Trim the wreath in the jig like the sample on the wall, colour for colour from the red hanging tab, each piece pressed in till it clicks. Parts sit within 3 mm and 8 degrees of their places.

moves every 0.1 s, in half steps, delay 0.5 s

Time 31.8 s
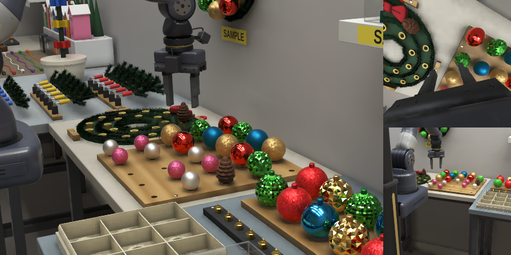C515 R493585613502600503590500456059e435468588

R498510476498502500500
R499502492
hold
hold
R500524500
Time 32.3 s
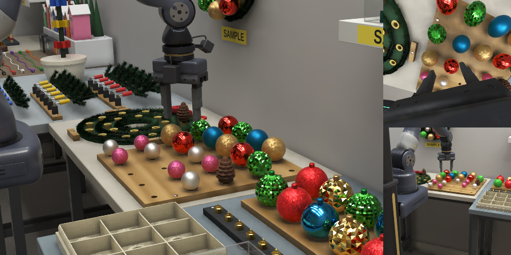C515 R494587589501600501587500452062e436467578

R500548500
R500552500
R500540500
R498524500
R498512500
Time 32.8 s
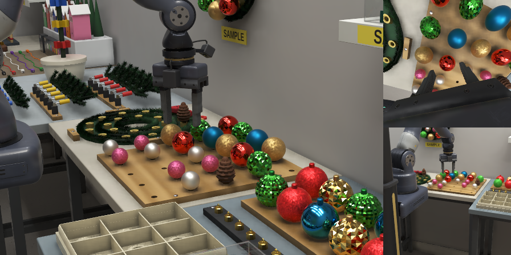C515 R494588585500600500587500451062e436467577

R500504500
hold
R498500498
R498500498500500500484
hold
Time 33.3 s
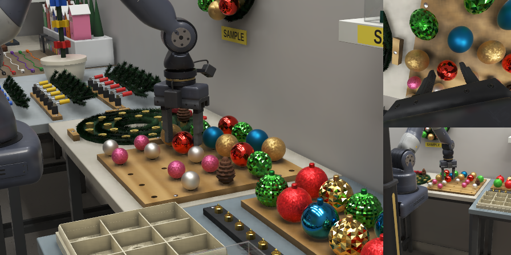C515 R494599586500600500587500451062e444472578

hold
hold
R500488500
R500468500
R499446506
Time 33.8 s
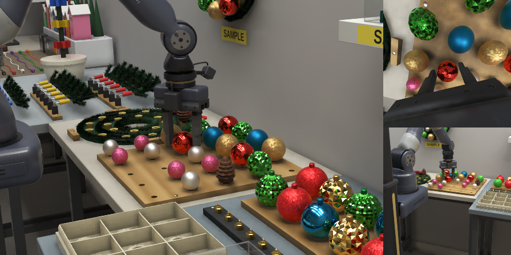C515 R494600586500600500587500451049e444472578

R496428517
R492428540
R488446571
R486470593
R487484601
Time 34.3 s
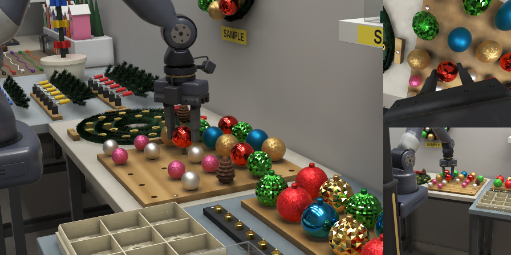C515 R494595586500600500587500451049e442471578

R485494601
R485502601
R485508599
R487514591
R489522572
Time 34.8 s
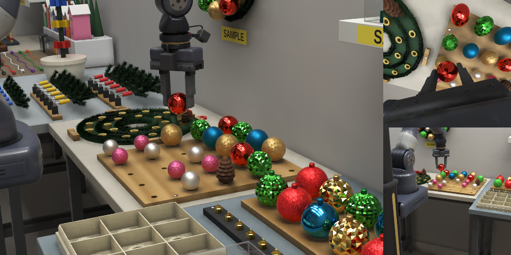C515 R491581603501600500587499451049e432465583

R493530548
R496524525
R497510507
hold
R500498498
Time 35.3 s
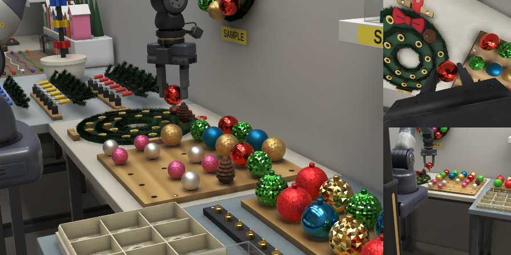C515 R487584632500600500587500451049e433470597

hold
R500510498
R500532498
R500542498
R500538498
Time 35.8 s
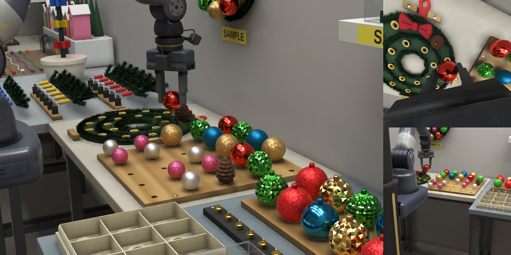C515 R487588635500600500587500451049e435472600

R500532498
R498528498
R498520498
R498510498
R498502498
R498494498
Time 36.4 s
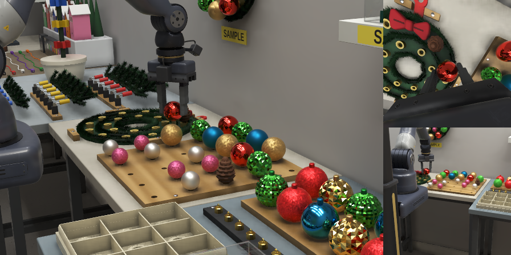C515 R487596635500600500587500451049e438475602

R500488498
hold
hold
hold
R498500500
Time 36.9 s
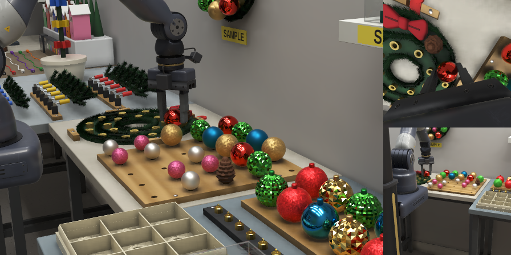C515 R487599635501600500587500451049e440477604

R498504500502500500508
R498504498
R498500498500500502500
hold
R500496498
R500486498
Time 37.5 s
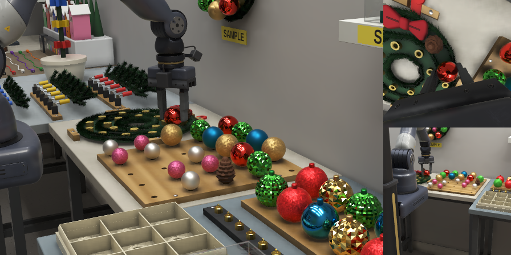C515 R487598635501600500587499451049e439476603

R499472496500502500500
R499456490500508500500
R499446482500516500500
R498452462500526500500
R500466443500532500505
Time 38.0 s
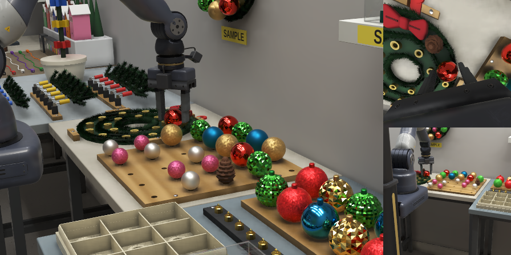C515 R487599635500600500587500451057e439476603

R500480433500532500500
R498490432500532500500
R498496430500532500500
R500500429500532500500
R500502435500532500500
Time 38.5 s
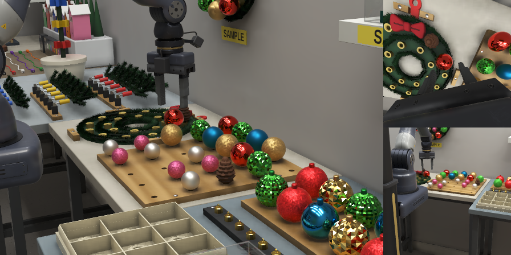C515 R487587629501600500579500438057e433469596

R499506441500532500500
R499512454498528500500
R500514470498520500500
R498508486500510500500
R499502496
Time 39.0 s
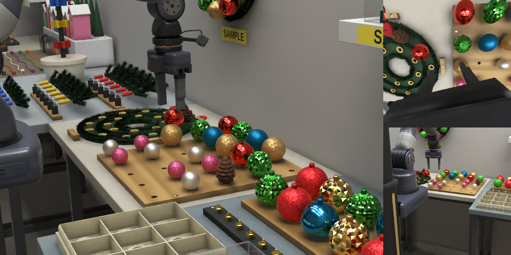C515 R487585612501600501558500419062e432466588

hold
hold
R500524498
R500548498
R500550498
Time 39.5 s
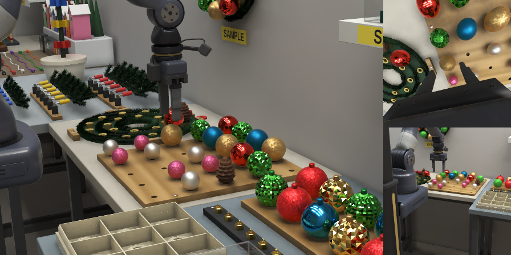C515 R487588602500600500539500408062e433466584

R498538500
R498526500
R498514500
R500506498
hold
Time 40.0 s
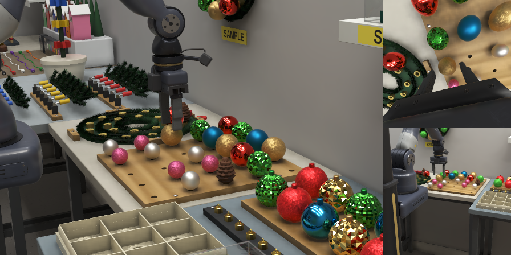C515 R487596602500600500539500408062e438469586

hold
R498498500500500500484
hold
hold
R500498498
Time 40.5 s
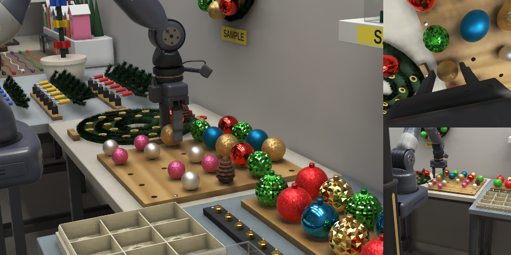C515 R487600602500600500539500408062e441471586

R500496498
R500480498
R498462500
R492442511
R484434529
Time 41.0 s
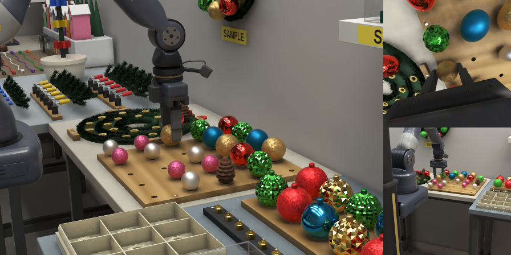C515 R487600602500600500539500408049e441471587

R471448551
R462470570
R459490575
R462502568
R471512551
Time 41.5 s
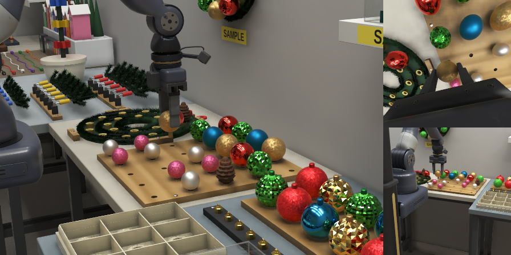C515 R486590604501600500539500408049e435468585

R481516533
R490512516
R497504505
hold
hold
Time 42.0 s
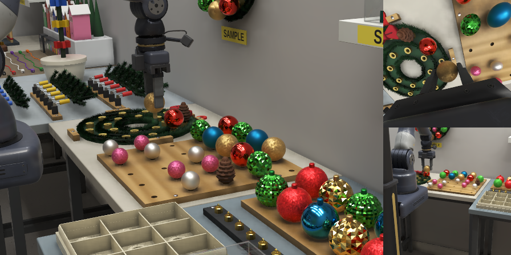C515 R476586622501600500539500408049e426464591

R500520498
R500542498
R500544498
R500534498
R500528498
R500526498
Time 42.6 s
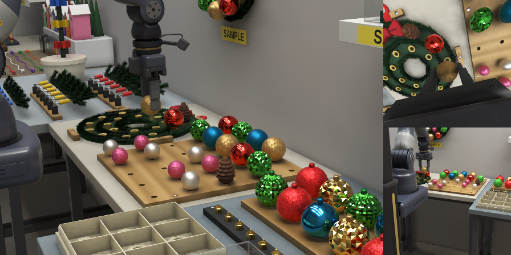C515 R474588625501600500539500408049e428466595

R498516498
hold
R498498498
R498490498
hold
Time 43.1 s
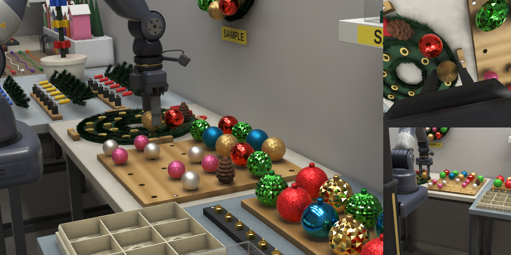C515 R474599625500600500539500408049e434471599

R500492500
hold
hold
R500502498
R500506498500500500508
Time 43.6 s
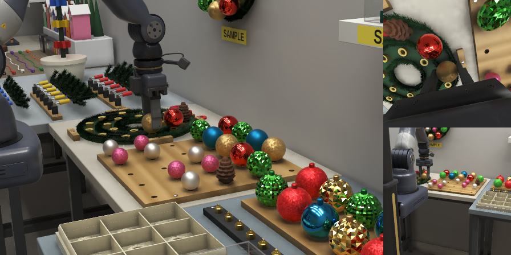C515 R474599625500600501539501408049e433470598

hold
hold
hold
R500498498
R500486498
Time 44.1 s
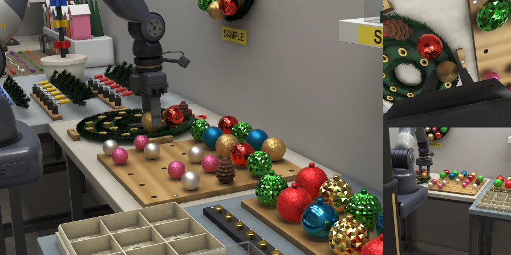C515 R474599625500600500539500408049e433470598

R500472498500502500500
R505456495500510500500
R515448490500518500500
R532452481500524500500
R546466473500530500505
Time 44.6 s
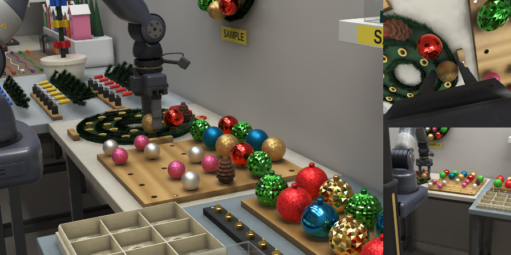C515 R474598625500600500539500408057e433470598

R554480468500532500500
R559490465500532500500
R559498465500532500500
R559500465500532498500
R556504467500532498500
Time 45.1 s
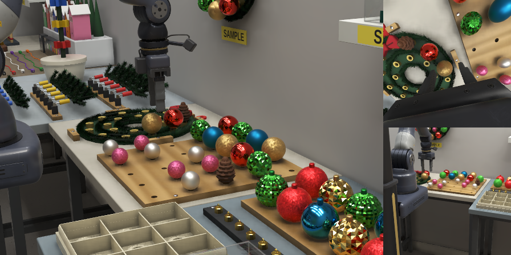C515 R480587623500600500525500403057e429466593

R550506470500532500500
R537512476500528500500
R524514484500520498500
R511508492500510498500
hold
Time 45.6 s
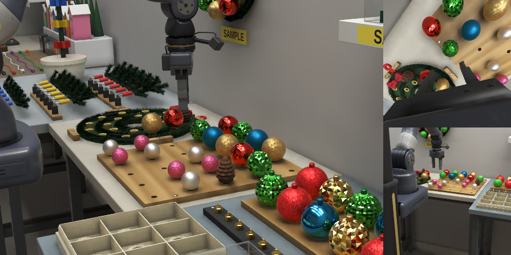C515 R497586612501600500491500400062e438470589

hold
R498498500500500500500
R500502500
R500524498
R498546498
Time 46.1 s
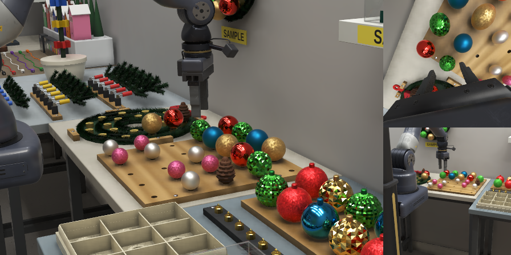C515 R503588609501600500475500403062e443473588

R498550500
R500538500
R500524498
R498514498
hold
hold
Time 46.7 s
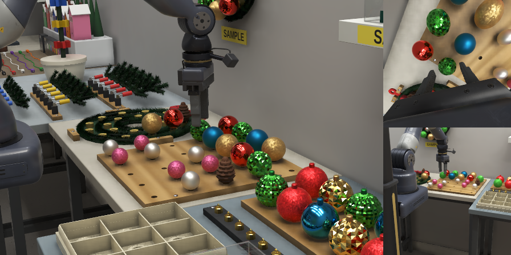C515 R503596609501600500475500403062e447477589

R500498500500500500484
hold
hold
hold
R500496498
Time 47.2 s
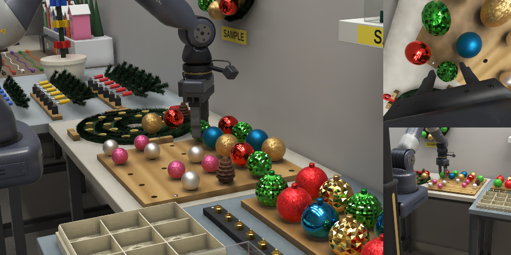C515 R503600609501600500475500403062e449479590

R500480498
R496460499
R484438502
R469428509
R446436516
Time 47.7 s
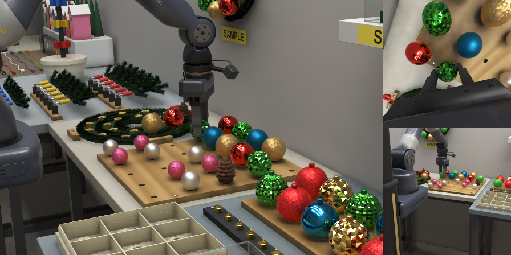C515 R503600609500600500475500403049e449479590

R422454522
R409472526
R407488528
R407498528
R405504528
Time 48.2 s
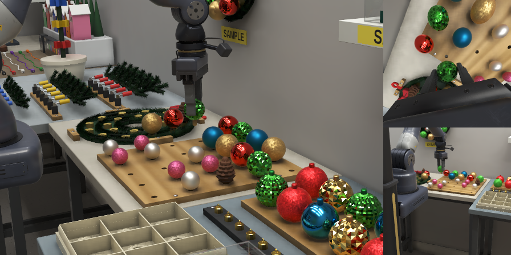C515 R499586610501600500475500403049e441472588

R411510526
R422518522
R446526514
R469528509
R486518504
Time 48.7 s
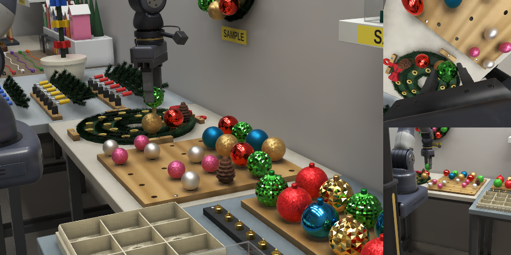C515 R474581618501600500475500403049e424462588

hold
R498500498
R500500498
hold
hold
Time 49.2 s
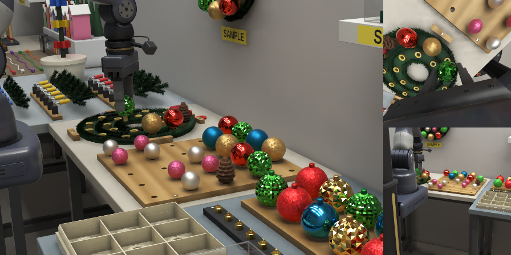C515 R458587623501600500475500403049e418461591

R500522498
R498542498
R498544500
R500534500
R500528498
R500524498
R500516498
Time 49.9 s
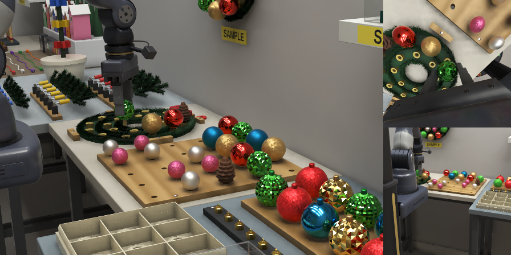C515 R458591623500600500475500403049e419462593

hold
R500498498
R500490498
hold
R500494500
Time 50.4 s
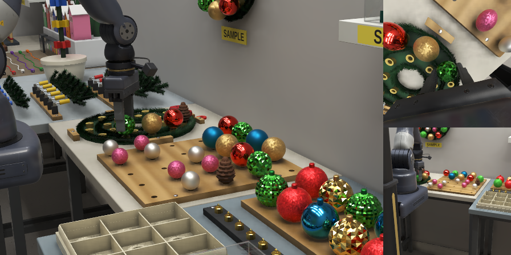C515 R458599623501600500475500403049e426466598

R500496500
hold
hold
R500502498
R500506498500500500508
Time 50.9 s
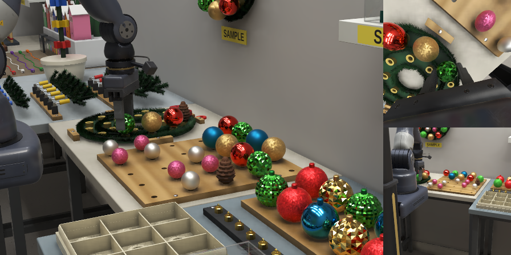C515 R458598623500600500475500403049e425466597

hold
hold
R500500500500500500500
R500496500
R500478498
R503460495
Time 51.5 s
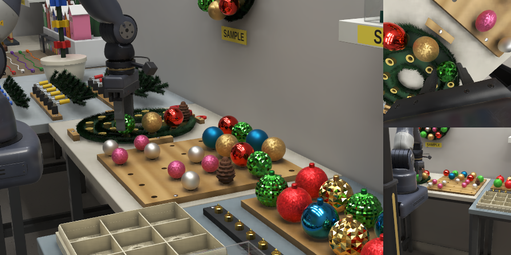C515 R458599623501600500475501403053e425466598

R521450479
R540448460
R558460443
R569476431500500500505
R574488426
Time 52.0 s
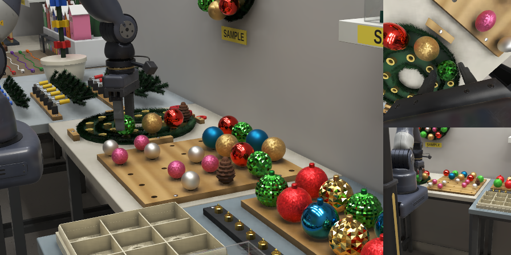C515 R458597623501600500475500403057e424465597

R576494428
R576496428
R574500428
R576500428
R574500428
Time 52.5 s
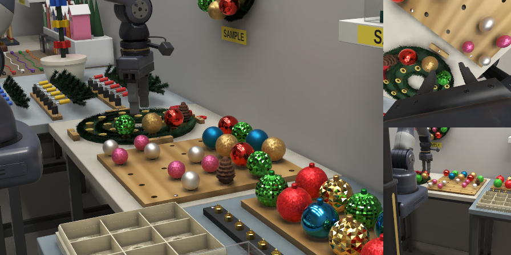C515 R473586609500600501475501403062e424462585

R574500428
R574500428
R574502428
R572504430
R571504433
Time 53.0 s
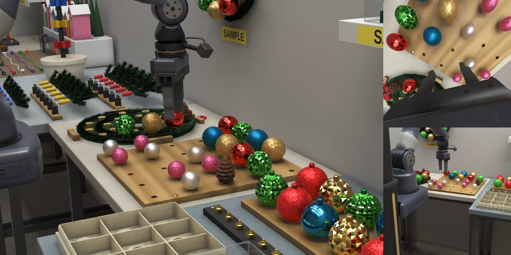C515 R494585590500600501475501403062e436467577

R563506438
R547510452
R531512467
R516508483
hold
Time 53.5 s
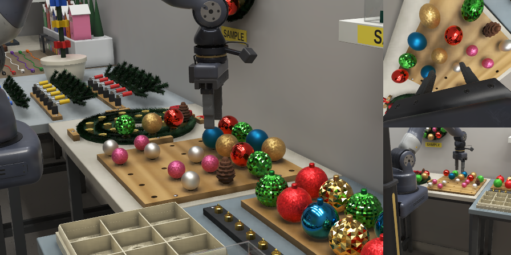C515 R512586572500600500475500403062e446473571

hold
hold
hold
hold
hold
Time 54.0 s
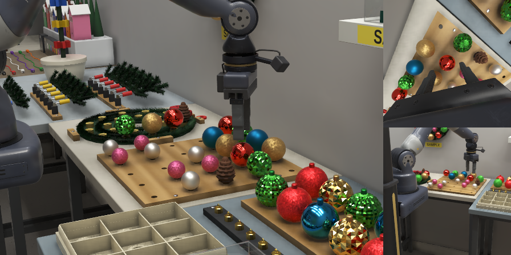C515 R524588560500600500475500403062e454481565

R498498500
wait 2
R498524500
R498548500
R498550500
R498538500
R498526500
R498514500
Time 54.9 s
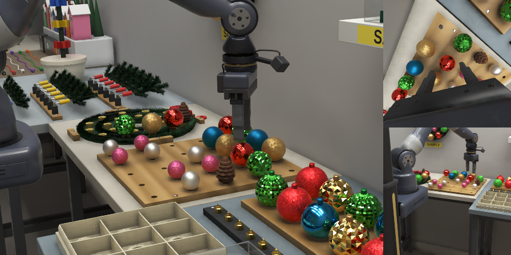C515 R524589560501600500475500403062e454481565

R498504500
hold
R500498498500500500484
R500498498
hold
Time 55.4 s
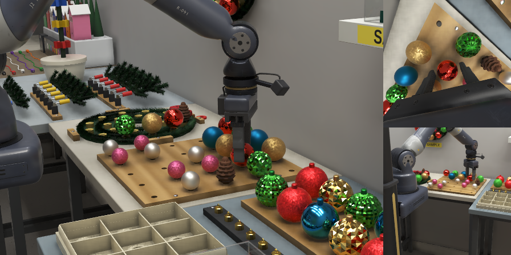C515 R524600561500600500475500403062e459486565

hold
R498496500
R498480500
R496458503
R485436510
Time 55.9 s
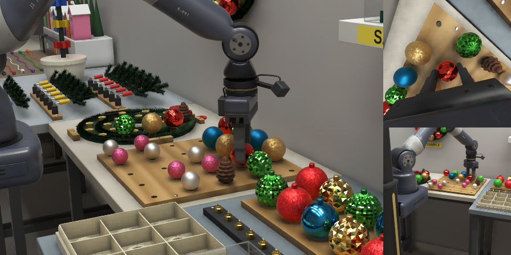C515 R524600560500600500475500403049e459486565

R471426523
R453432539
R435448552
R426466560
R423480564
R421490566
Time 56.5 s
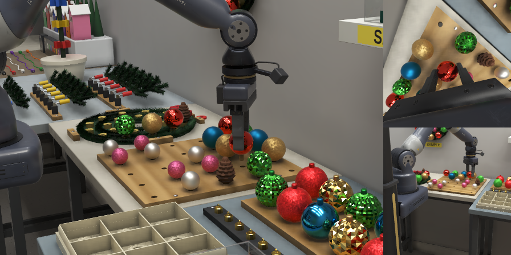C515 R522590562501600500475500403049e452479567

R421494564
R419496565
R421498564
R421498564
R421498566
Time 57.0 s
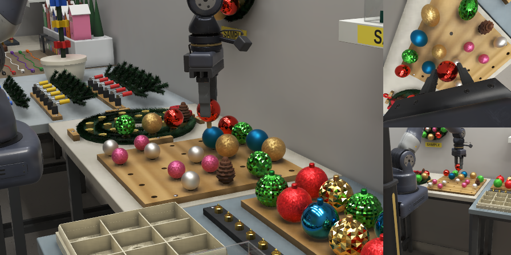C515 R506580576501600500475500403049e439468572

R421500566
R423500564
R421500564
R421502564
R421506566
